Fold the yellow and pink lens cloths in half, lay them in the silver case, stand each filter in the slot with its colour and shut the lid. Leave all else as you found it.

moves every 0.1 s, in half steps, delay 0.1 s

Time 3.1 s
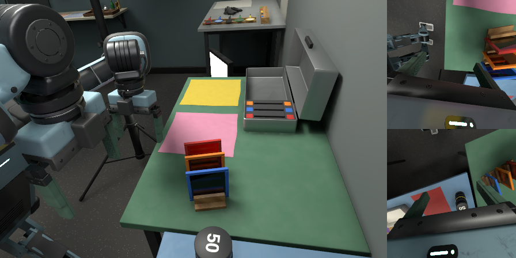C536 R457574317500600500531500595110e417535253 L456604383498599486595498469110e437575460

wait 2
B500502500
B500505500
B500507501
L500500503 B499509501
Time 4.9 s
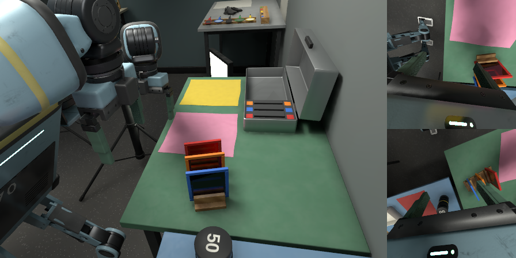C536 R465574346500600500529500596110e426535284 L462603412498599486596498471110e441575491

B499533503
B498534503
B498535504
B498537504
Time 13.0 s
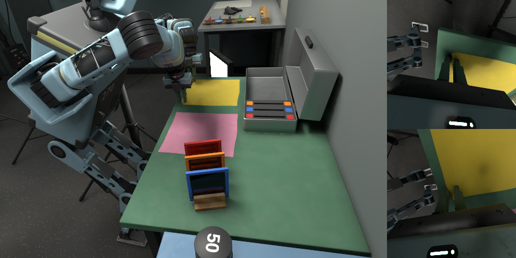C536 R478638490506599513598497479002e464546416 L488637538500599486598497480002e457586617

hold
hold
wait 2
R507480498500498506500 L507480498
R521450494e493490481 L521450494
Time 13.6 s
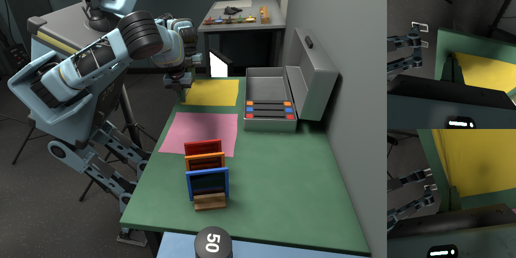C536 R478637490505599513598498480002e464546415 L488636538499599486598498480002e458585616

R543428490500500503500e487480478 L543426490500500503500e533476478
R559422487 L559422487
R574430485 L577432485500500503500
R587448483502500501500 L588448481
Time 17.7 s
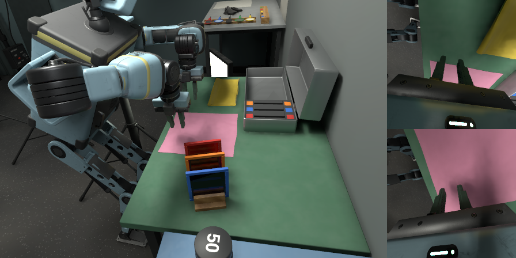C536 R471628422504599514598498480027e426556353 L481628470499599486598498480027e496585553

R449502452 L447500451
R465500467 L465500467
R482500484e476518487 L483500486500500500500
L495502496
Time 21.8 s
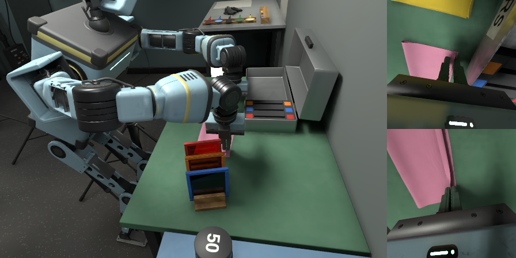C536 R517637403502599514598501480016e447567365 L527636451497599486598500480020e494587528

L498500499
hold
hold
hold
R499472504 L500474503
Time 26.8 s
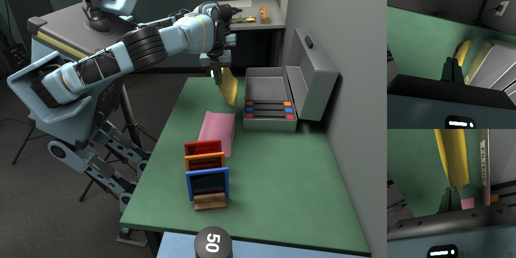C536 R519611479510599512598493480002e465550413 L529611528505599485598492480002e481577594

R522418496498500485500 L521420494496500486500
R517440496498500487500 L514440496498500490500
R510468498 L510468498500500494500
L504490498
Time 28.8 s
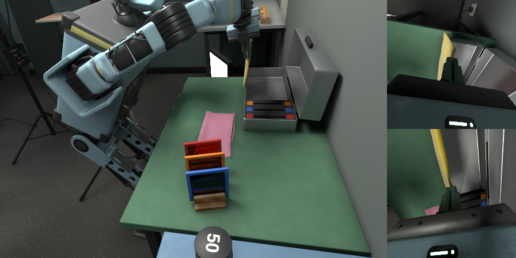C536 R547595487520598510596483480002e486544423 L557594535514598483596483480002e506572600

hold
hold
hold
hold
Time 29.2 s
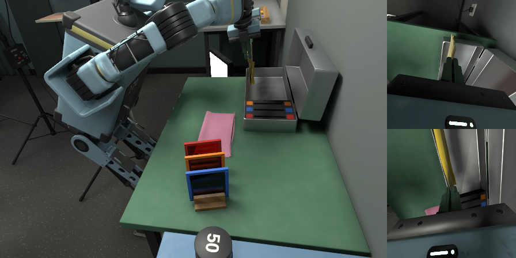C536 R547595487519598510596483480002e486544423 L557594535514598483596483480002e506572600

hold
hold
hold
hold
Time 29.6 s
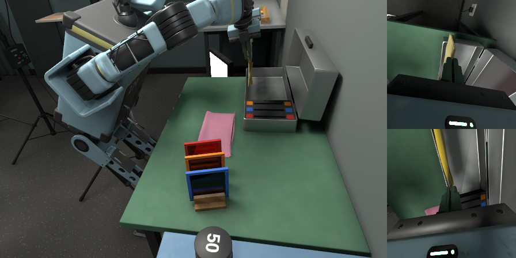C536 R547595487519598510596483480002e487544423 L557595535514598483596483480002e506572600

hold
hold
hold
hold
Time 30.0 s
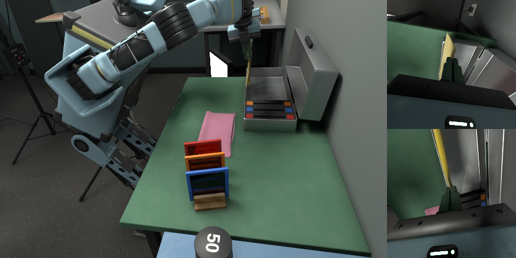C536 R547595487519598510596483480002e487544423 L558595535514598483596483480002e506572600

R529500482498500490500 L529500482498500490500
R558500463497500479500 L558502463497500479500
R583502448495498472500 L579504449495498472500
R595504440492498467500 L591504441492498467500
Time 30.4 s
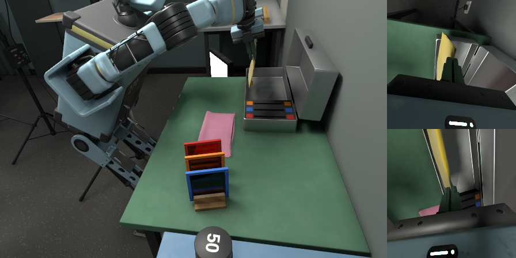C536 R558595480532594508594470481002e487545420 L568595528526595481594470481002e509572595

R594510441493498465500 L592510443493498465500e519508463
R584520449495500469500 L583522450494498468500
R563538465496500478500 L560538465495498475500
R538556480498500485500e508520494 L537556482498500485500
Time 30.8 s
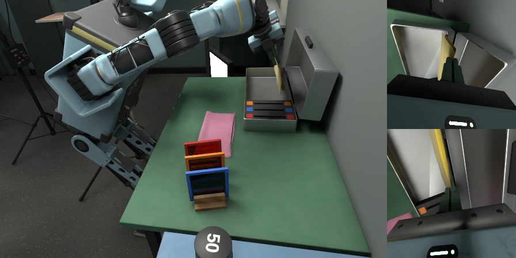C536 R575598469550587505586451483002e488550417 L584598518545587477586451483002e513576588

R519566493 L519568493
R506568500 L506568500
R483562504501500508500 L483562504502498510500
R465552507503500518500 L464552508504500520500
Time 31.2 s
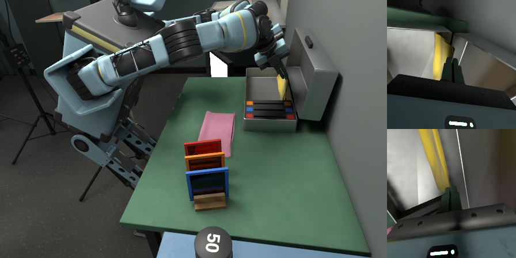C536 R578613468553585504584448484002e490555417 L587612517548585477584448484002e513582588

R452546509505500525500 L452546509505500525500
R450546509505500528500 L450546509505500525500
R452544509505500528500 L451546510505500525500
R451544510506498527500 L451544510505500528500
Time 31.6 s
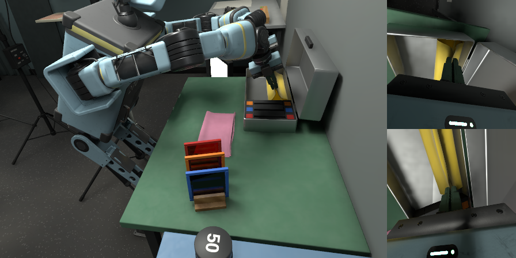C536 R568623470537593507592465482002e491560415 L577623518532593480592464482002e512585590

R451544510506500527500 L450544509505500528500
R451544508505500525500 L451542508506500527500e499506502
R457538507503500524500 L457538507506500524500
R465532507503500521514 L465530507504500520514
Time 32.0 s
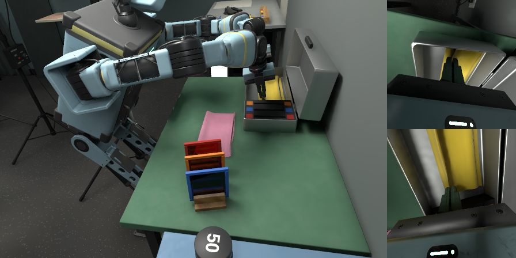C536 R557632472518598511597484481002e492565414 L567632520513598484597484481002e512587590

R479518506502500513500 L479520503502500513500
hold
hold
hold
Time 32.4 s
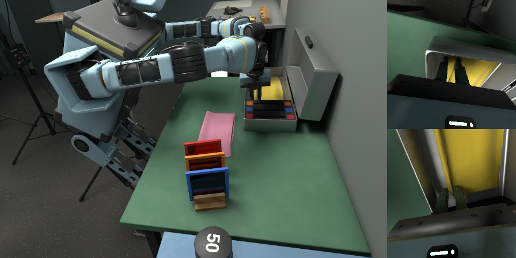C536 R554636473511599512598492481016e492567414 L563636521505599485598492481016e512589590

hold
hold
R500470500 L500468500
R498436499500500500509 L498436499500500500509
R491416489 L491416489
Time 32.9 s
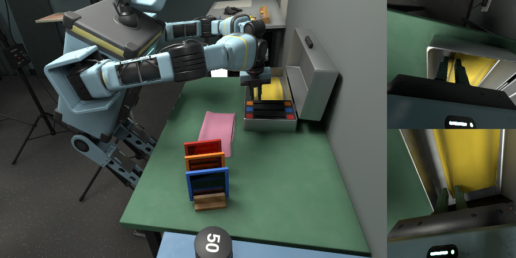C536 R553627472511599512598491481023e492563414 L563627521506599485598492481016e512586590

R477418477e478450467 L479418476
R457444452e467452437 L459444453
R436478434500500503500e460468415 L437478432500500503500
R427496423e452482403 L429496423
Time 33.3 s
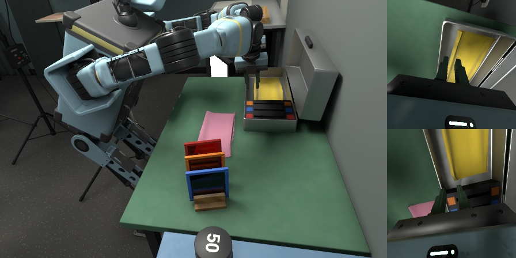C536 R545617463511599512598492481025e485554402 L554617512505599485598492481016e514581585

R426500420500500503500e448488407 L429500423
R427502423e443492413 L428500424500500503500e513494458
R425504424502500504500e440496416 L427502423e515494452
R427506423 L428504424500502503500e513498445
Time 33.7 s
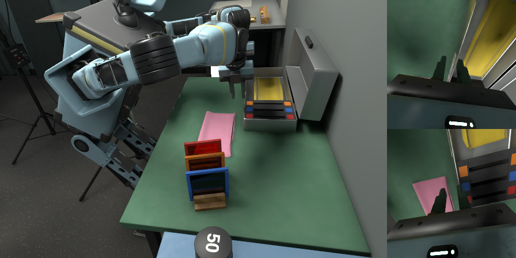C536 R529617447509599513598493481025e473552382 L538617495504599485598494481025e517580576

R426512420500500503500 L428510424e513504440
R427520423 L428518424e511506435
R428524427499502504500 L430524425e508510436
R430524425 L433524425499500502500e505510430
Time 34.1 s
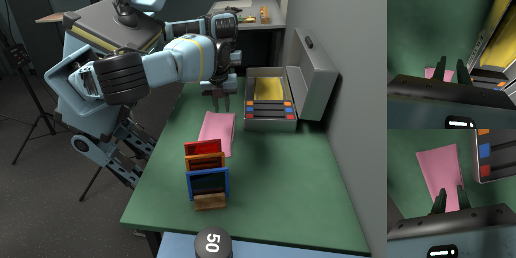C536 R513620430508599513598495480025e457555366 L522620478503599486598494481025e520581562

R428526424 L433526425500500503500e502512428
R430526425 L431526427e499512425
R431526430500500503500 L433524428e495512424
R445520441 L445518441499502502500e493508438
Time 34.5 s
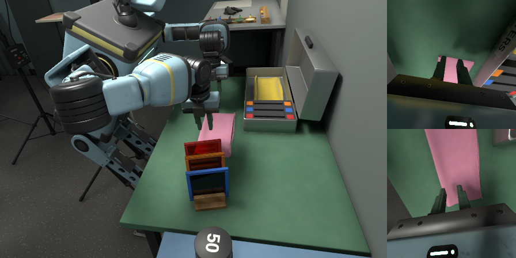C536 R495626412507599513598496480025e438562354 L505626461501599486598496480025e520584545

R462514459 L462514459
R480508480 L480510480
hold
hold
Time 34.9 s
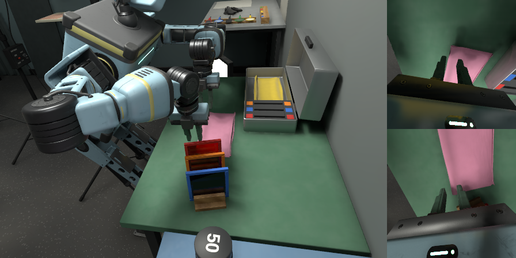C536 R492628408506599513598496480025e430565351 L502628457501599486598496480025e519585539

hold
R501518496500502500500 L501514496
R499536492500504500500 L501530493500502500500
R500538494 L500536494500504500500
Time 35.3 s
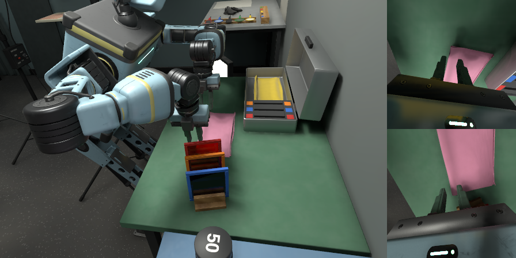C536 R492632407506599513598497479025e430567351 L502631456500599485598496479025e518586539

R500532497 L500532497
R500530500 L500530500
R500528500 L500528500
R500518500 L500518500
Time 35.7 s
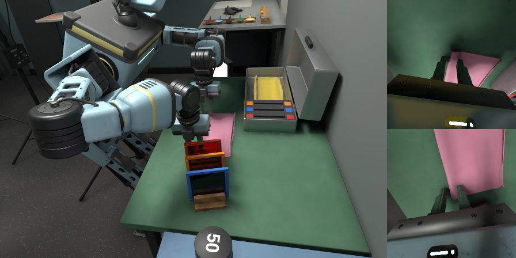C536 R492638407507599513598496478025e431569350 L502637456501599485597496478025e518590539

hold
R501508498502500501475 L503510500502500501475
hold
L497510500
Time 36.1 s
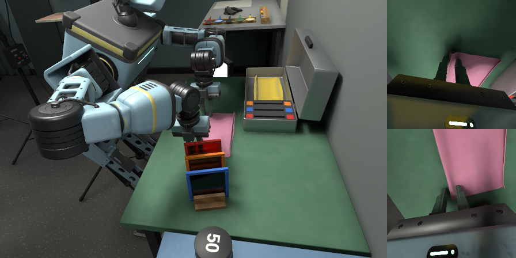C536 R492638407507599513598496478004e430569350 L502637455501599485597496478004e518590539

hold
hold
hold
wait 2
R512482495 L515484498
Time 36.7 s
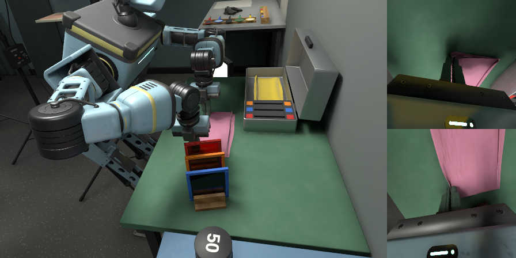C536 R492638407507599513598496478002e430569350 L502637455501599485597496478004e518590539

R527454494 L531456495
R539426494e519462511 L545432494
R544412498498500499500 L548414497
R543406514498500496500 L546406514498500496500e504442514
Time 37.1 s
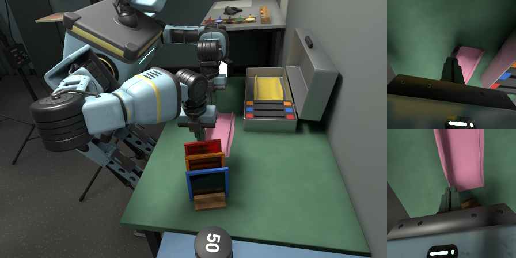C536 R499624406507599513597496478002e434563352 L510624454500599486598497478002e518583538

R542410534498500493500 L543410532498500493500e505444531
R538418551496500489500e546468524 L540418551498500490500e507452546
R537424564496500489500e550472528 L538426563498500487500
R543434569498500487500e554464536 L542432568496500486500
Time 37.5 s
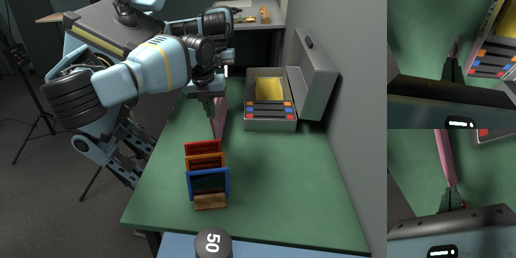C536 R508605416514598511597489478002e444555358 L519605464508598484597489478002e519572548

R553442570498500485500e556456546 L550442573498500487500
R564456569498500485500e559460551 L563456571499498486500
R574470567498498485500e563472555 L573472569498498485500
R584486565498498485500e565480559 L583488567498498485500
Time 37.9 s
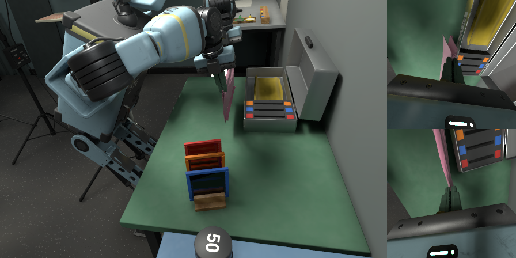C536 R522595431524597509595478479002e457546369 L532595480518597482595478479002e519568563

R589498562498500485500e565488562 L588496563498498485500
R590502558498500485500e561492564 L588500561498500485500
R592502559496498483500 L588502561498500485500
R590500558496498483500 L586502562498498485500
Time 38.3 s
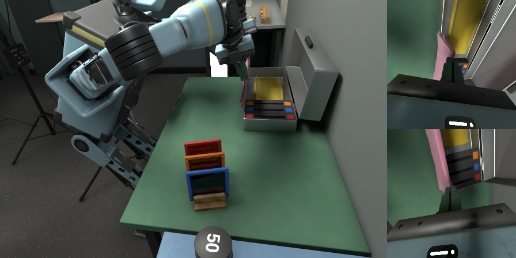C536 R542595445534594507593467481002e471544384 L552595493529594480592467480002e517570575

R590500558498498485500 L586500562498498485500
R592500559498498485500 L588500561498498485500
R592502559496500483500 L588500561498498485500
R590502558496500483500 L585502561498498485500e489506530
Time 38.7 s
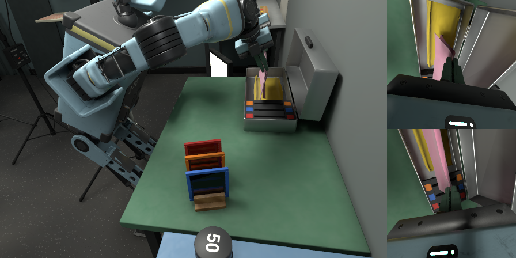C536 R561595458544589506589457482002e482547401 L571595506539589478588457482002e515573582

R584502552498498485500 L579500558496498486500e490502526
R566500539498498487500 L563498544498498487500
R547500525498500490500 L543500530499500492500
R525500511 L522500514500500494500
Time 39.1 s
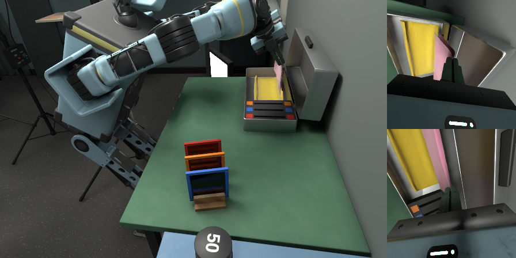C536 R576595468552585504585449484002e488550416 L585595516547585477585449484002e514573586

hold
hold
hold
hold
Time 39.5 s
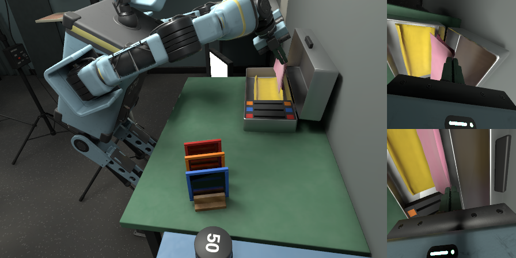C536 R577595468553585504584449484002e489551416 L586595517548585477584448484002e514574587

hold
hold
hold
hold
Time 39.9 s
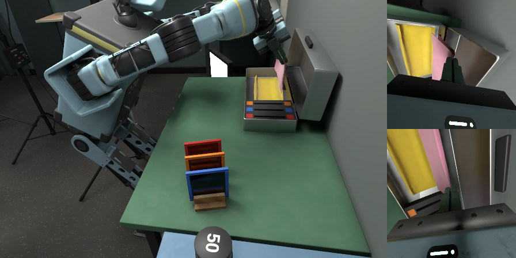C536 R577595468553585504584449484002e489551416 L586595517548585477584448484002e514574587

hold
hold
hold
hold
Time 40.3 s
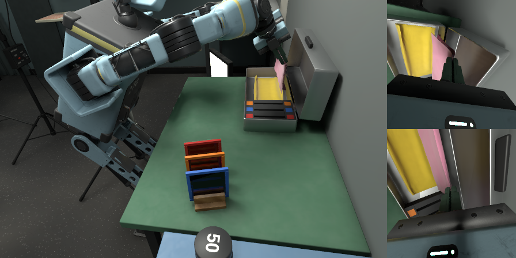C536 R577595468553585504584449484002e489551416 L586595517548585477584448484002e514574587

R504524498498500499500 L504524501
R510548498500500497500 L508548499500500497500
R513562498500500497500 L511562499
R510562498500500497500 L510562501500500497500
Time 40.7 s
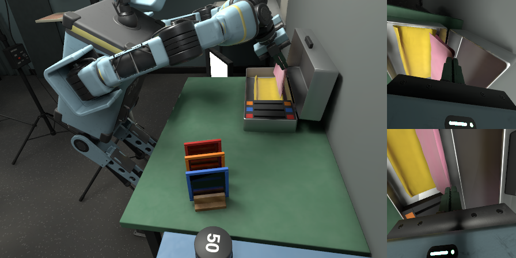C536 R578603468554584504584448484002e490555416 L587603517548584476584447484002e513578587

R497560500500500503500e506518500 L499560502502500501500
R482556503501500508500 L483556504502500510500
R469548505502500515500 L468548506504500517500
R461544506504500522500 L459544507503500521500
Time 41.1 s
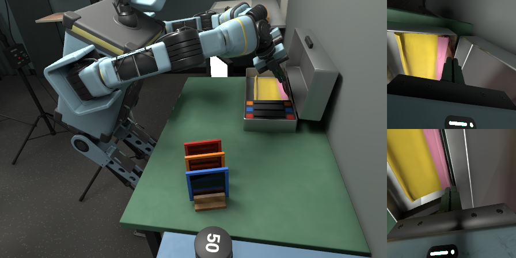C536 R575616469549587505587453484002e491559415 L584615517543587478587453483002e513583589

R457540507505500525500 L455542509504498522500
R455538509503500524500 L457540510506498524500
R455540509503500524500 L455540509505500525500e500504500
R455540509505500525500 L455540509505500525500e499506502
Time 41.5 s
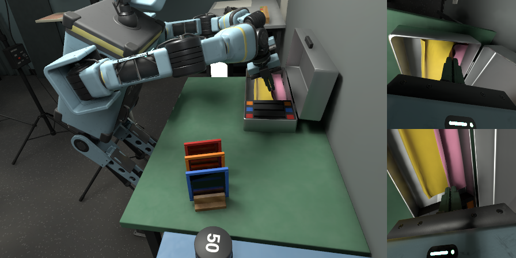C536 R566624470532594508594469482002e492563414 L575624519527594481594470483002e512585590

R455542509505500525500 L454540510505500525500e499510502
R457540507504500522500 L455540509505500525500e499512502
R461534508504500520500 L462534507504500520500
R469526505503500518514 L469526505504500517514
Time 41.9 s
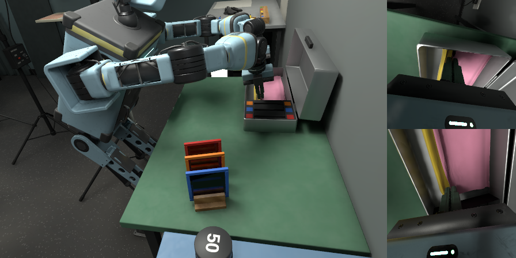C536 R556633472516598511597486482002e492567413 L565633521510598484597487482002e512588590

R482514503 L480514504
R493506502502500504500
R500500500
hold
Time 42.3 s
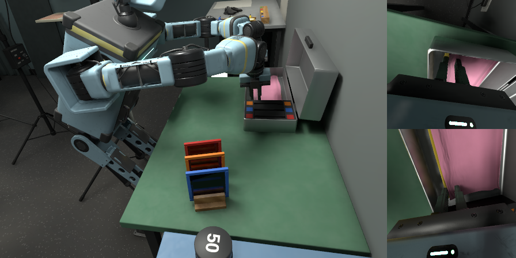C536 R554635473511599513598492481016e493569413 L563634522506599485598491482016e512588590

L503504500
hold
L503504497500500500500
hold
hold
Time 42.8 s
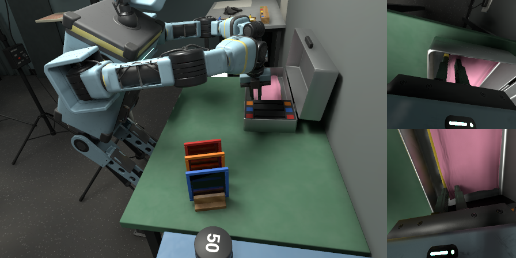C536 R554635473511599512598492481016e493569413 L563634522505599485598492482017e512588590

R500470500 L503472500
R500438500 L504440498
R497416495498496499500 L503414497497496497500
R492412488498492499510 L500408497493488496540
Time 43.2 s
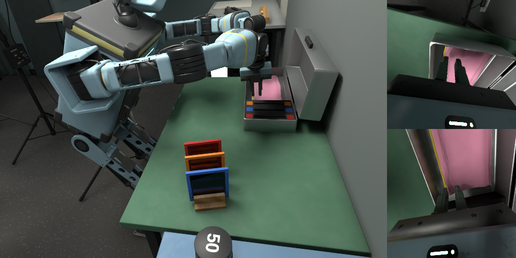C536 R554623472511599512598491483016e491563413 L563623521506599484598491483016e512584590

R487432478497486500500 L500428497490480494540e495470512
R485460471496480499500 L503454497487472494540e491478519
R484478467496478499500 L503472497485468493540e489494522
R482486466496476499500 L503482497484468491540e487506524
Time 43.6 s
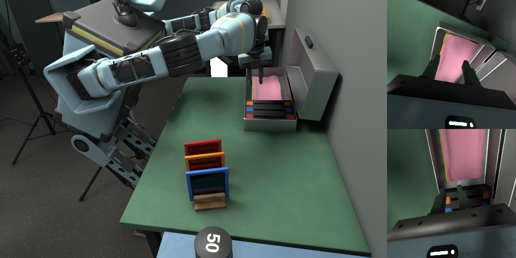C536 R550613466510599511599490496026e489558407 L563612521515596477599486503066e511580593

R484486467495476496500 L503482497484468491540e486504525
R484492467495478496500 L501486498484468491529e486500525
R482490466496478499500 L501484498484468491500e489502519
R482490466496478499500 L501484498484468491500e487504521
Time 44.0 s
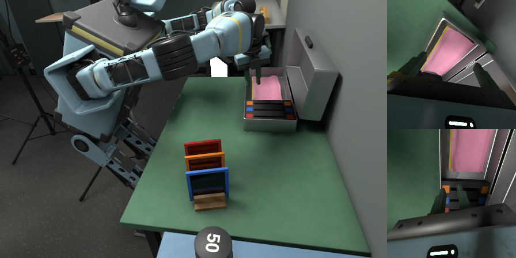C536 R547610459511599510598488514026e485556400 L564608520528592471594481529109e508580598

R484490467496478499500 L501484498484468491500
R482490466496478499500 L503484500485468493500
R482488469496478499500 L503482500485470493500
R484490467496478499500 L503484500484470491500
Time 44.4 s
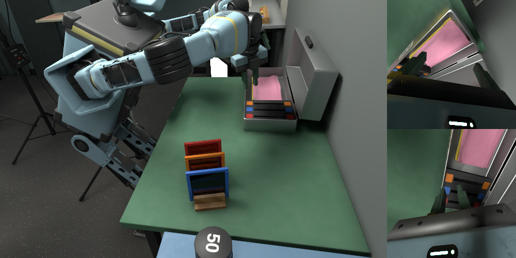C536 R543608451510599508594487531026e482555393 L564604520541586468582481553109e505581602

R482490466494478498500e480490472 L503484500484468491500
R481490464495476496500e477488469 L502484501485468493500
R477488456497472497500 L502482501485468493500
R472490447494470498500 L502482501485470493500
